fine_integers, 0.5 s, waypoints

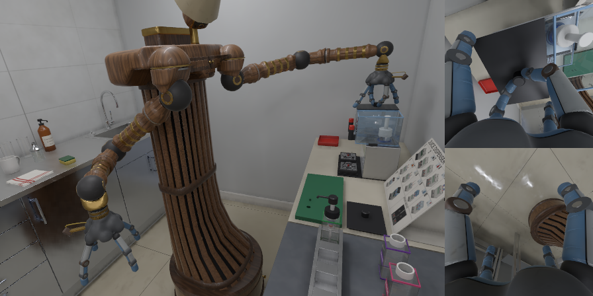R 3 -616 57, 0 0 -100, 0 100 0, 195, tips 0 -110 179, 109 0 179, 0 109 179, -109 0 179. L 784 615 365, 0 0 -100, 56 -83 0, 21, tips 0 21 177, 117 0 177, 0 -20 177, -124 0 174. Base. Camera 726 -983 695, -49 80 -36, 87 49 -9
303,-61576,5717,-3,-31393,-6,19540,0,-10961,17892,10943,2,17897,1,10941,17898,-10942,2,17898,78407,61499,36458,-29987,-9252,-5,2062,0,2055,17708,11653,10,17700,-39,-1966,17744,-12412,0,17409,0,0,0

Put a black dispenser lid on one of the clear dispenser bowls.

293,-61549,5741,-4,-31404,-16,19540,0,-10955,17894,10935,2,17900,1,10935,17900,-10935,2,17900,78401,61506,36509,-29907,-9220,40,2486,0,2292,17764,11644,10,17707,-22,-2268,17792,-12043,-1,17568,27,40,1
